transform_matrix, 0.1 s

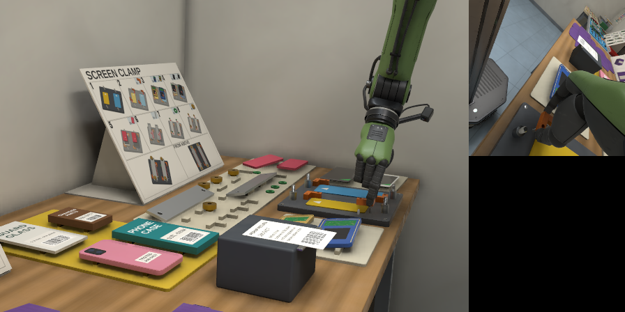R -169 -363 49, -1 -10 -99, 96 26 -4, 16, tips 14 25 124, 15 67 126, 6 45 62, -10 43 56. Base. Camera 879 68 345, -79 -58 -20, -59 80 4
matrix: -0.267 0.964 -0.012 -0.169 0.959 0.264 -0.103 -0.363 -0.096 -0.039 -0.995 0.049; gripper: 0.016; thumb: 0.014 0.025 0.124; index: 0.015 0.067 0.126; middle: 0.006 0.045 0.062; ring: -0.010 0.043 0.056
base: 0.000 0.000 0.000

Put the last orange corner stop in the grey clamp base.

matrix: -0.268 0.963 -0.017 -0.169 0.959 0.265 -0.103 -0.364 -0.095 -0.044 -0.994 0.050; gripper: 0.000; thumb: 0.016 0.040 0.121; index: 0.017 0.052 0.122; ring: -0.010 0.043 0.055
